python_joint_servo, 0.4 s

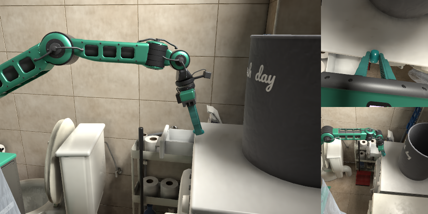R joints 75 55 -5 46 -3 62 15, 443 -925 898, 1 -31 -95, -100 -1 0, 29. Camera -403 -910 1238, 95 15 -29, 16 -99 1
arm.servo_j([1.316, 0.961, -0.089, 0.795, -0.056, 1.077, 0.258])
arm.gripper.move(0.029)

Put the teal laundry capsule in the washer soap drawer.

arm.servo_j([1.182, 0.939, -0.104, 0.851, 0.020, 1.048, 0.319])
arm.gripper.move(0.027)
